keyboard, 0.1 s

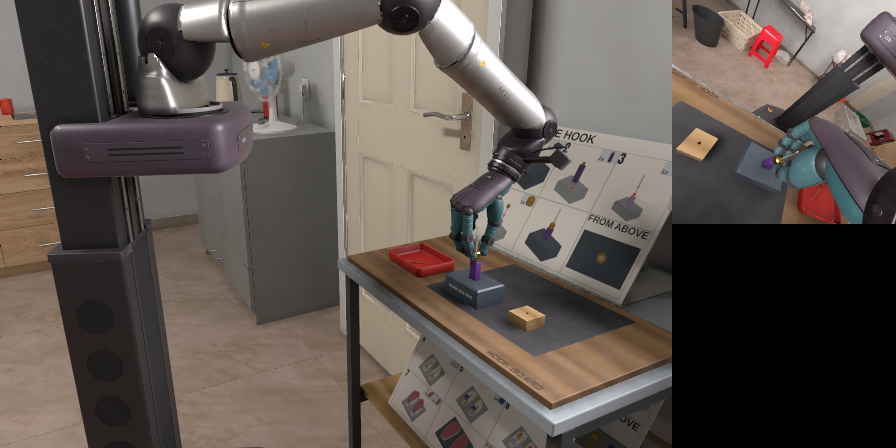R 239 358 906, 0 100 0, -94 0 -35, 10, tips 15 34 125, 24 60 126, 6 58 126, -10 40 66, -22 39 60. Base. Camera 461, -1 32 95, 100 3 0

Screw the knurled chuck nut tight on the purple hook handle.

> e3 x10 thumb 0 5 -2 index -1 -4 -1 little 0 0 -1
